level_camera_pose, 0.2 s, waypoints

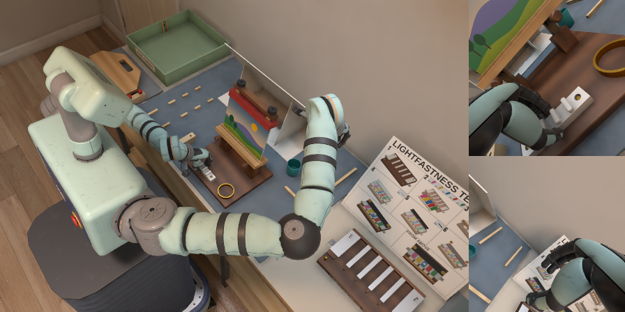R 268 835 636, -7 99 -10, 82 11 56, 40, tips 12 13 105, 18 66 105, 4 66 105. L -101 1152 778, 3 100 -1, -79 1 -62, 19, tips 13 -24 104, 18 -55 105, 3 -55 105. Base. Camera 1192, 1 81 58, 100 -1 0
R567709409493599490582511556040t500500500i500500500m500500500 L475788445503600499421501438019t500500500i500500500m500500500 B500500500

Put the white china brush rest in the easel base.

R564719414493599490583512555066t500487500i500513501m500513500 L475788445503600499421501438020t500501500i500499500m500499500
